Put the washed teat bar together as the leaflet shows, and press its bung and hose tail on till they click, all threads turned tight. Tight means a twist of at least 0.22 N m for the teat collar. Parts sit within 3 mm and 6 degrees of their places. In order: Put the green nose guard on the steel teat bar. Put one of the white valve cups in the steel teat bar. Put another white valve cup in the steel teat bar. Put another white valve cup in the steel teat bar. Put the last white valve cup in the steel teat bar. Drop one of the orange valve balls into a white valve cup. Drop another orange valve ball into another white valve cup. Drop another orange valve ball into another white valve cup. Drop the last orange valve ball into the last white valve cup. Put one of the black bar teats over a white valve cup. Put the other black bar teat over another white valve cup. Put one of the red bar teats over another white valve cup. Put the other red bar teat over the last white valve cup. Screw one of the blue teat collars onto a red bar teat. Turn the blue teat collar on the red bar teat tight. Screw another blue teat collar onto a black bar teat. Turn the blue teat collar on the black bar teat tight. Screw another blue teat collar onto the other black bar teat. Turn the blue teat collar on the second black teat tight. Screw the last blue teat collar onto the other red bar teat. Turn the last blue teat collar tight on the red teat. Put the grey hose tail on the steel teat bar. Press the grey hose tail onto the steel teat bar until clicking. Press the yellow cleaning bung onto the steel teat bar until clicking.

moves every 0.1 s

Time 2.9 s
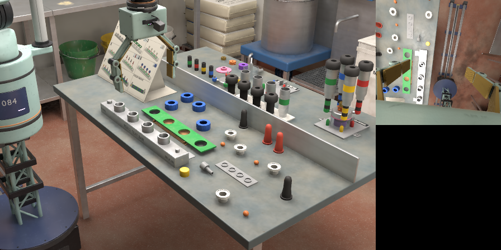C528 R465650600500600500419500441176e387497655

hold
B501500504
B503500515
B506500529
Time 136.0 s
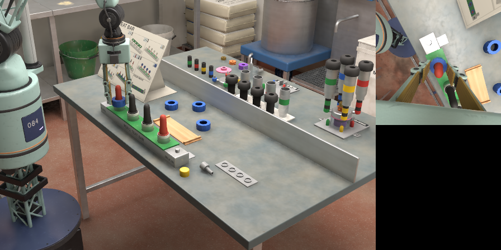C528 R426709702500600500600500500055e393512704

R501503500500542500500
R501502500500542500500
R501502500500541500500
R501502500500541500500
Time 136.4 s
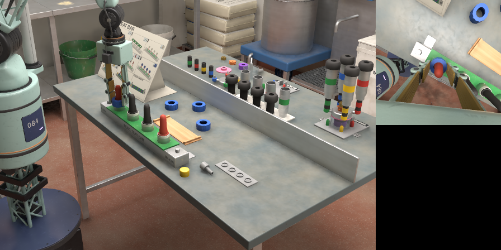C528 R426710702500600500582500443055e393512704

R501502500500541500500
R501502500500542500500
R502502500500542500500
R502502500500541500500
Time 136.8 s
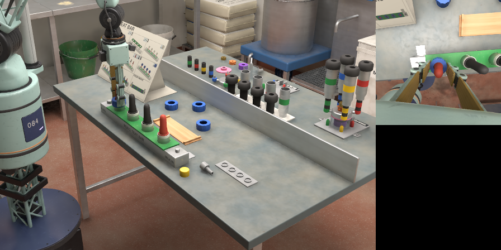C528 R426710702499600500533500406055e393512705

R502502500500541500500
R501502500500541499500
R501502500500541499500
R502502500500542499500
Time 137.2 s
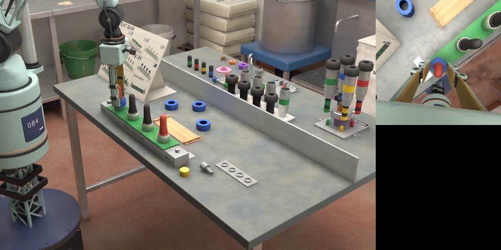C528 R426710702500600500473500404055e393512705

R502502499500542500500
R502502499500541500500
R502502499500541500500
R501502499500542500500
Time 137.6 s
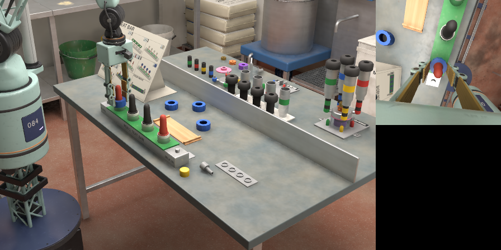C528 R426710702499600500422500437055e393512704

R501502499500542499500
R501502499500541500500
R501502499500541500500
R501502499499542500500
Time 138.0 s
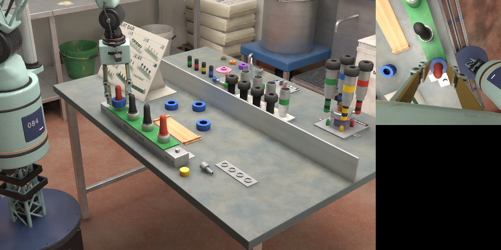C528 R426710702500600501400500494055e393512704

R501501499499542500500
R501501499500542500500
R501501499500542500500
R501501499500541500500
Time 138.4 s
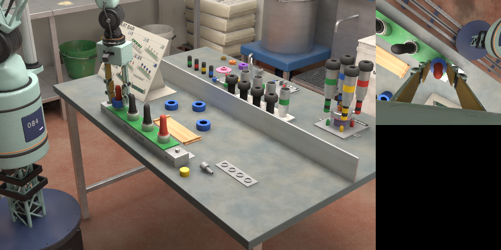C528 R426710702500600500415500553055e393512704

R501501499499541500500
R501501499500541499500
R501501500500542500500
R501501499500542500500
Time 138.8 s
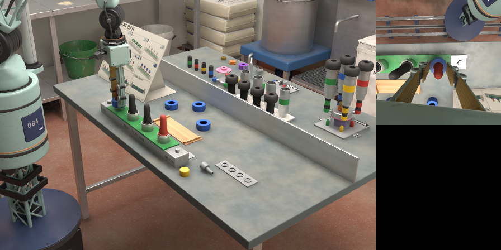C528 R426710702500600500461500592055e393512704

R501501500500531500500
hold
R501501500500503500500
hold
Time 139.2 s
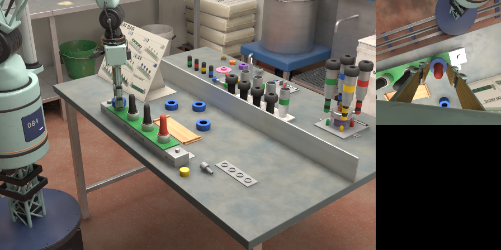C528 R426710702500600500480500598055e394512704

R500500500
hold
hold
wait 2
R500500500500500500510
